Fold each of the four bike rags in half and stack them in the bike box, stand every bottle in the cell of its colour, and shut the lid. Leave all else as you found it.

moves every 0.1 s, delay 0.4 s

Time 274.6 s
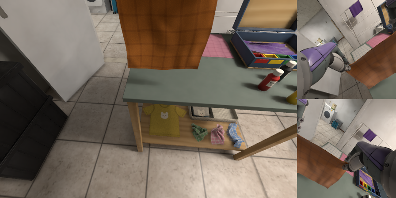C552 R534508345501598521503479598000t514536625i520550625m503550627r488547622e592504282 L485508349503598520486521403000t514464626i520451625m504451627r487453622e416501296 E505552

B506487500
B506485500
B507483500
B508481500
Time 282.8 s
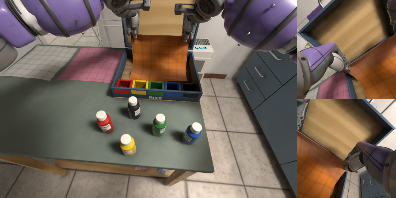C552 R537560380501598520503480598000t514536625i520550625m503550627r488547622e586531290 L487558384503598520487520403000t514464626i520451625m504451627r487453622e423526303 E505552

hold
hold
hold
hold
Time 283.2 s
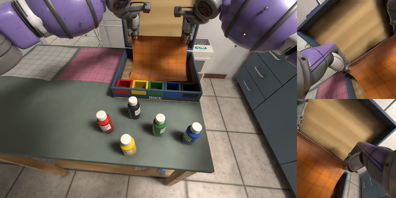C552 R537562381501598521503479598000t514536625i520550625m503550627r488547622e584531290 L487560386503598520487520403000t514464626i520451625m504451627r487453622e425527304 E505552

R500500499 L499501499
R500504497 L499504498
R500508495 L499509497
R500509490 L499512493
R499509485 L499513487
R499509481 L498512482
R498510479 L498511479
R499510479 L498510478e487503494
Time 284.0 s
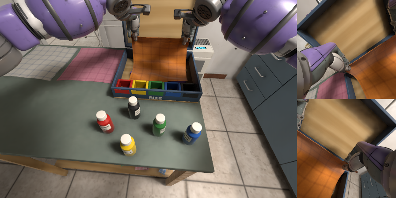C552 R537563380501598521504479598000t514536625i520550625m503550627r488547622e585532290 L487562385503598520487521403000t515464626i520451625m504451627r487453622e424528304 E505552

R499511479 L498511478e486502493
R499513480 L498513479
R499513482e508505493 L498515480
R499514485e507503494 L498515483
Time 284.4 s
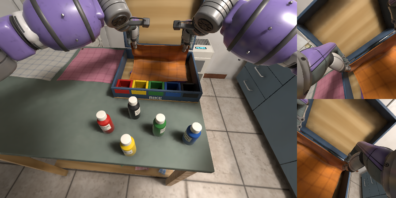C552 R536567373501598521503479598000t514536625i520550625m503550627r488547622e590535287 L487567378503598521487521403000t514464626i520451625m504451627r487453622e419531301 E505552

R499512487 L498513486
R499510490 L499510490
R500507494 L499507494
R500504497 L500504497
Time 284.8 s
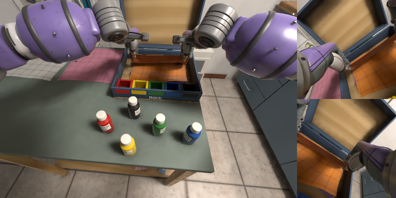C552 R535572364501598521503479598000t514536625i520550625m503550627r488547622e594538283 L486572369503598521487521403000t514464626i520451625m504451627r487453622e414533299 E505552

L500502499
hold
hold
hold
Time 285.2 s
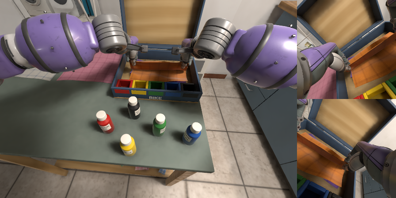C552 R535577360501598521504479598000t514536625i520550625m503550627r488547622e596540281 L485577364503598521487521403000t515464626i520451625m504451627r487453622e412535297 E505552

R501502498 L500501498
R501504496499500500500 L500504496499500500500
R501506494498500500500 L501507494
R502508493498500500500 L501509493498500500500
R502510491498500500500 L501510492498500500500
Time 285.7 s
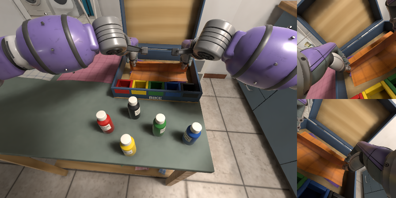C552 R535577359501598521503479598000t514536625i520550625m503550627r488547622e596540281 L485577364503598520487521403000t514464626i520451625m504451627r487453622e412536297 E505552

R501511491498500500500 L501511491498500501500
R500510493498500500500 L500511492498500501500
R500509494 L500510493498500500500
R500507495499500500500 L500507495
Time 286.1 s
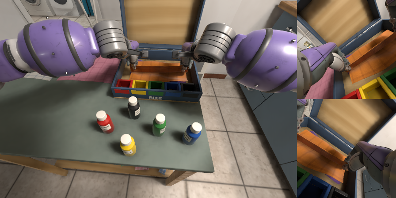C552 R535580357501598519504481598000t514536625i520550625m503550627r488547622e597541280 L486580361503598519487519403000t514464626i520451625m504451627r487453622e412537297 E505552

R500505496 L500505497
hold
hold
L500500500
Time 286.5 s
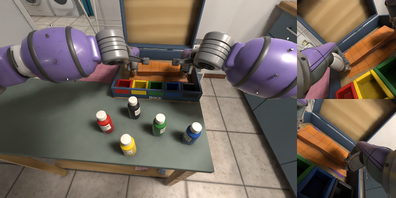C552 R535584354501599517503483599000t514536625i520550625m503550627r488547622e598543279 L486584358502599516487516402000t514464626i520451625m504451627r487453622e411539296 E505552

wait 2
Rt502514495i501495498m501498497r499505500 Lt502484494i501505498m500502497r500496500
R500499500t501502498i501507500m501508498r500509500 L500499500t501498497i502492501m500491498r500487501
Rt501493499i501514501m501515499r499520502 Lt500507499i501485501m500485499r500484500
R500498499t500491500i500516500m501514500r500515501 L500498499t500509499i500483501m500486500r501489500
Rm500510500r500510499 Li500486499m500490500r500492499
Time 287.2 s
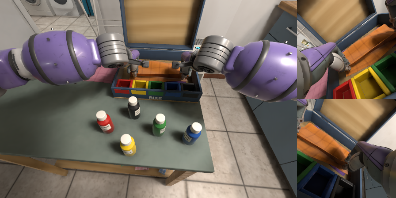C552 R535585353501599516504484599000t514536625i520549625m503550627r488547622e598544278 L486586357502599516487516402000t514464626i520451625m504451627r487453622e411540296 E505552

Ri500505499m500504500 L500498500i500494499m500496500
R500499500t500499500m500501500 Lt500501500
R500498500 L500499500
R500495500 L500496499i500501500
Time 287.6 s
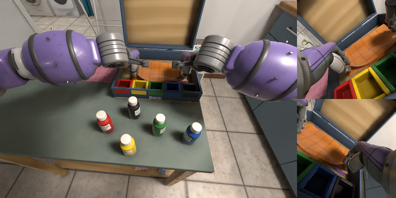C552 R535585352501599516504484599015t515532624i521561626m504562625r487564623e598543278 L486585357502599516487516402014t515468624i521440627m504438625r487438622e411539296 E505552

R500492499 L500492499e499492501
R500491499 L500491499
R500491499 L500491499
R499491499 L500491499
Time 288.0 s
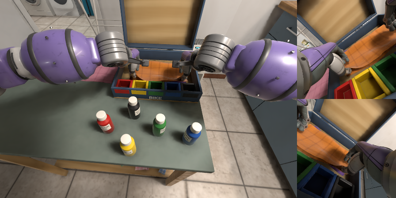C552 R535584352501599516504484599023t515528624i521566625m504566625r487566621e598543278 L486585357502599516487516402023t515472624i521434626m504434625r487434621e411539296 E505552

R499489499 L500489499
R500481500e500488503 L500480500
R500473500e501483503 L500471500
R500469500 L500468500
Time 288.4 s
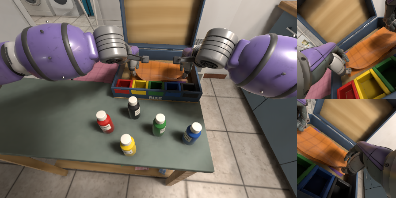C552 R536581352501599516503484599023t515528624i521566625m504566625r487567621e598542279 L486581356502599516487516402023t515472624i521435626m504434625r487434621e411537296 E505552

R500470500 L500469500
R500482500 L500482500
L500494500
hold
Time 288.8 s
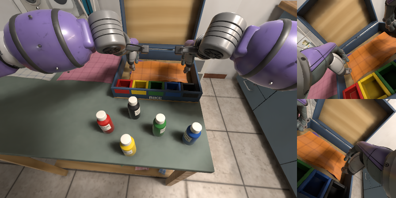C552 R535573352501599516504484599023t515528624i521566625m504566625r487567621e599537279 L486573356502599516487516402023t515472624i521435626m504434625r487434621e410533297 E505552

hold
hold
B499502500
B497505500
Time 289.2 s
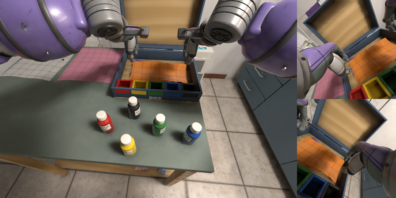C552 R535564352501599516503484599023t515528624i521566625m504566625r487567621e598534280 L486565356502599516487516402023t515472624i521435626m504434625r487434621e411529297 E505552

B494510500
B491514500
B489517500
B487520500
B485524500
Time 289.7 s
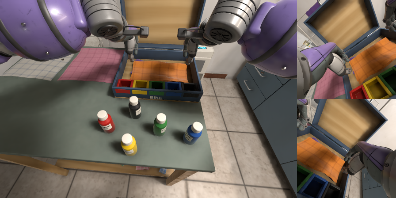C552 R535565352500599516503484599023t515528624i521566625m504566625r487567621e598534280 L486565356502599516487516402023t515472624i521435626m504434625r487434621e411529297 E505552

B483527500
B481530500
B480532500
B479534500
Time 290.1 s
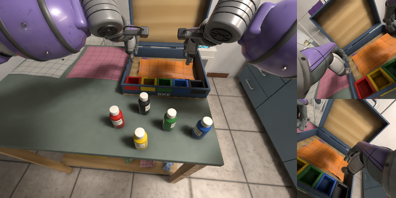C552 R535565352500599516503484599023t515528624i521566625m504566625r487567621e599534281 L486565356502599516487516402023t515472624i521435626m504434625r487434621e412529298 E505552

B477536500
B476538500
B476538500
B476538500
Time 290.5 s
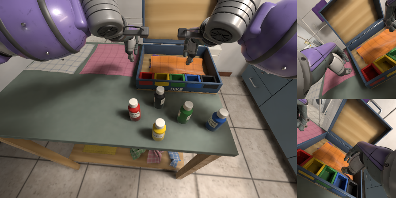C552 R535565352500599516503484599023t515528624i521566625m504566625r487567621e600534281 L486565356502599516487516402023t515472624i521435626m504434625r487434621e412529298 E505552

B476539500
B476539500
B476538500
B477536500
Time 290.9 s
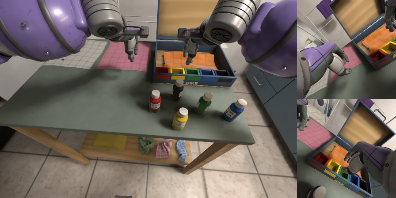C552 R535565352501599516504484599023t515528624i521566625m504566625r487567621e601534282 L486565356502599516487516402023t515472624i521435626m504434625r487434621e413529298 E505552

B478535500
B479534500
B480531500
B482528500
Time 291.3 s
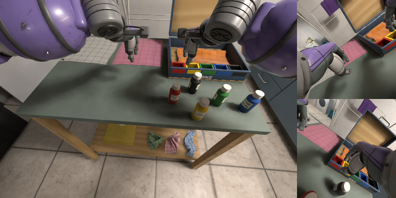C552 R535564352501599516503484599023t515528624i521566625m504566625r487567621e601534281 L486565356502599516487516402023t515472624i521435626m504434625r487434621e413529298 E505552

B484525500
B486522500
B488520500
B490516500
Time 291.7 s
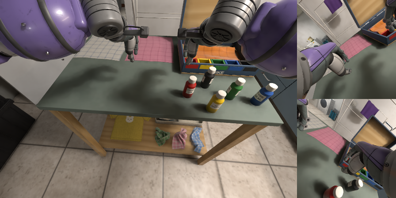C552 R535565352501599516504484599023t515528624i521566625m504566625r487567621e600534281 L486565356502599516487516402023t515472624i521435626m504434625r487434621e413529298 E505552

B492512500
B495508500
hold
hold
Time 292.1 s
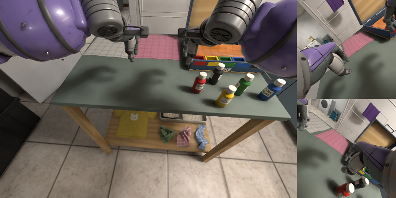C552 R535564352501599516503484599023t515528624i521566625m504566625r487567621e599534281 L486565356502599516487516402023t515472624i521435626m504434625r487434621e412529298 E505552

hold
hold
hold
hold
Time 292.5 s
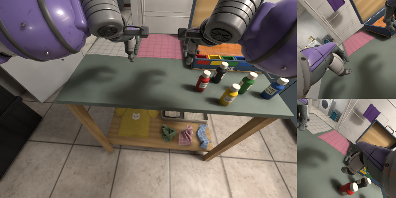C552 R535564352501599516504484599023t515528624i521566625m504566625r487567621e599534280 L486565356502599516487516402023t515472624i521435626m504434625r487434621e411529297 E505552

hold
R501503506499500500500t500496500i500504500m500504500r500504500 L501503506499500500500t500503500i500496500m500497500r500496500
R501506514t500491500i500509500m500509500r500509500 L501506514t500509500i500491500m500491500r500490500
R502510521498500500500t500486500i500514500m500514500r501511500 L502510521498500500500t500514500i500486500m500486500r500486500
R503513527497500500500t500483500i500517500m500515500r501513501 L502513527497500501500t500517500i500483500m500485500r500484500
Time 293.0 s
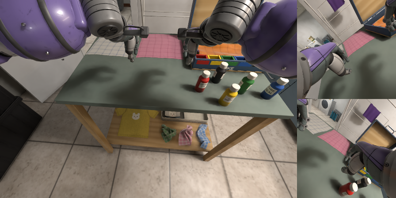C552 R535565352501599516503484599023t515528624i521566625m504566625r487567621e598534280 L486565356502599516487516402023t515472624i521435626m504434625r487434621e411529297 E505552

R503515530497500500500t500483500i500516500m500517500r500515501 L503515530497500501500t500517500i500483500m500483500r500485501
R503516533497500500500r500513500 L503516533497500500500r500489500
R504516534497500500500 L503516534497500500500e521502509
R504515534497500500500m500502500 L503516534497500500500m500498500
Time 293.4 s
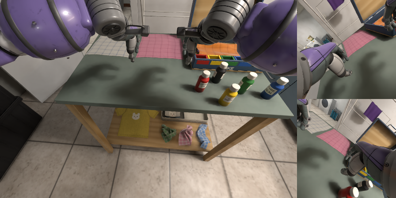C552 R536567357501599514503486599039t515520624i521574625m504574625r487574621e596535282 L486567361502599514487514402039t515480624i521426626m504426625r487425621e413530299 E505552

R504516534497500500500e476498514 L503516535497500501500
R503517533497500501500 L503516533497500501500
R503518532498500500500 L503518532498500500500
R503521530498500500500 L503521529498500500500
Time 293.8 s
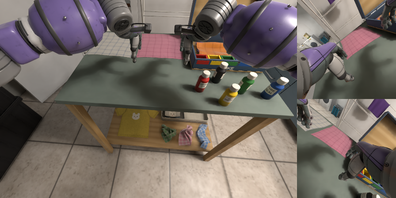C552 R537574370501600508503492600071t515504624i521590625m504591625r488590622e588536287 L488574375501600508486508401072t515496624i521410626m504410625r487410622e422532302 E505552

R502522525498500500500 L502523525498500500500
R501521519498500500500 L502522519498500500500
R501518511 L501518511
R500513505 L501512505
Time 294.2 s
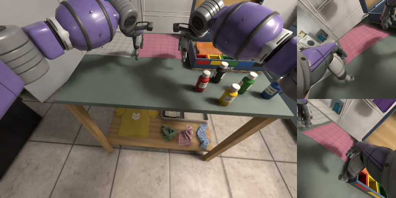C552 R539581384500600503503497600073t515503624i521590625m504591625r488591622e577537293 L489581389500600503486503401073t515497624i521409626m504409625r487409621e435534306 E505552

R500507502 L500507502
hold
hold
hold
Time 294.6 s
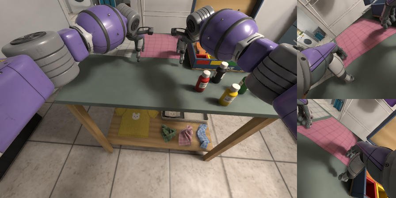C552 R540590392500600500503500600073t515503624i521590625m504591625r488591622e563538297 L490590397501600499486500401073t515497624i521409626m504409625r487409621e449537307 E505552

R500501500 L500500500
R500502500 L500501500
R500502500 L500502500
R500502500 L500503500
hold
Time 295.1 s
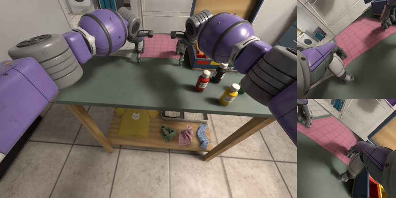C552 R540592393500600500503500600073t515503624i521590625m504591625r488591622e562539297 L490592397500600500486500401073t515497624i521409626m504409625r487409621e450538307 E505552

hold
Rt500503500i500496500m500497500r500498500 Lt500496500i500501500m500503500r500503500
Rt500508500i500490500m500492500r500492500 Lt500491500i500507500m500508500r500509500
Rt500512500i500487500m500488500r500488500 Lt500487500i500511500m500512500r500513500
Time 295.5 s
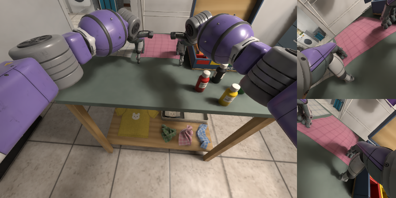C552 R540592393500600500503500600072t515503624i521590625m504591625r488591622e562540297 L490592397500600500486500401073t515497624i521409626m504409625r487409621e450538307 E505552

Rt500512500i500487500m500488500r500488500 Lt500488500i500510500m500512500r500512500
Rt500511500i500489500m500488500r500488500 Lt500489500i500511500m500512500r500512500
Rt500510500i500496500m500488500r500495500 Lt500491500i500511500m500512500r500505500
Rt500502500i500496500m500489500r500495500 Lt501500500i500502500m500501500
Rt500503500m500494500r500496500 Lt501493499i500505499m500504499r500502500
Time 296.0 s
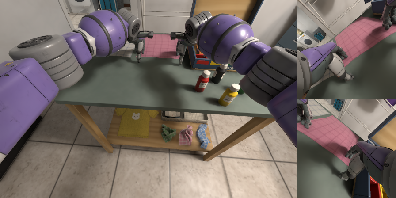C552 R540592393500600501503499600059t515510624i521581625m504587625r488584622e562540297 L490592397501600500486501401060t515489624i521415626m504414625r487417621e450538307 E505552

Rt500500499i500500501m500499499r500495500 Lt500498500m500505500
Rt500506499i500498500m500498499r500495500 Li500504500m500505500
Rt500501500i500499500m500496499r499500500 Lm500505500
Rt500502500i500497499m500498500r500497500 Lt500498500m500502499r500503500
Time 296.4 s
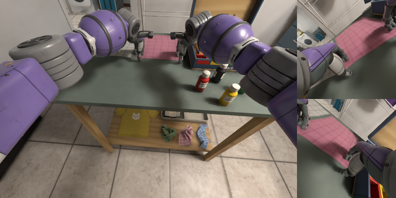C552 R540592393500600501503499600037t515521625i521572625m504575626r488574622e562540297 L490592397501600501486501401038t515478624i521427626m504424626r487427621e450538307 E505552

Rt501508499i500493499m500497500 Lt501491498i500504499m500504499r500504500
Rt500501500i500499500m500499500r500500499 Lt500499500i500501500m500501500r500501500
Rt500505499i500497499m500498499r500498500 Lt500503500i500500499m500504500r500498500
Rt499495501i500504501m500498500r500504500 L500500499i500498500m500504500
